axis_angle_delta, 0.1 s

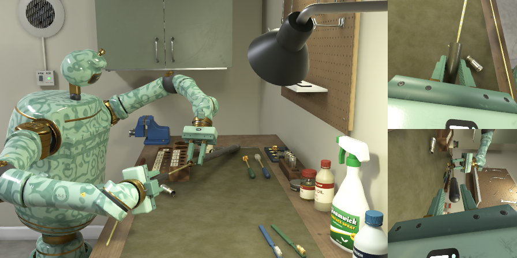R 526 -325 1042, 9 99 -11, -24 13 96, 34. L 551 -22 1013, -3 -63 -78, -100 7 -1, 28. Base. Camera 892 -1304 1397, -25 95 -20, 97 26 -1

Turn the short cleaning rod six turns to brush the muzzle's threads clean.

right position: -0.1 0.0 0.0; rotation: -0.32 0.91 -0.25 0.3
left position: -0.1 0.0 0.2; gripper: 0.0
base: 0.0 0.0 0.0
